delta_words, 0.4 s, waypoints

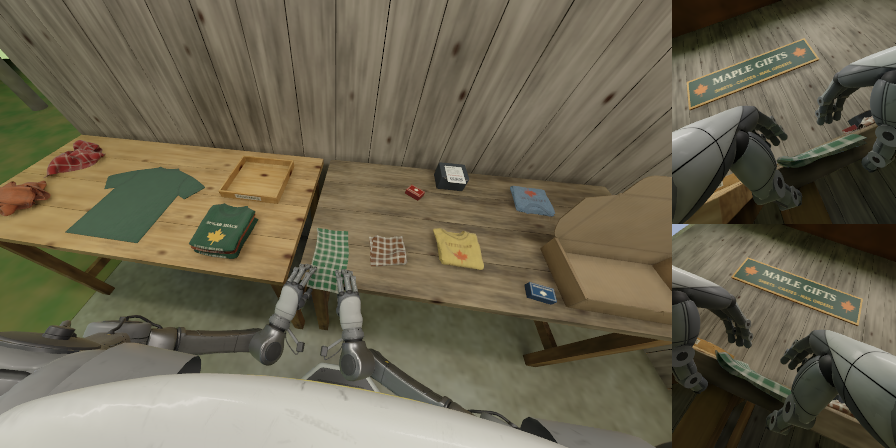R 12 727 309, -18 48 86, 7 -87 50, 77, tips 11 4 134, 25 97 135, 7 98 135, -11 98 132. L -85 725 324, 43 48 76, -8 86 -50, 77, tips 11 -4 134, 25 -97 136, 7 -97 136, -11 -98 131. Base. Head 9 52. Camera 733, 0 78 62, 100 0 0

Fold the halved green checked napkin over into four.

R right 2 open 1t500500500i500500500m500500500r500500500 L right 1 open 1t500500500i500501500m500501500r500500500 B500500500
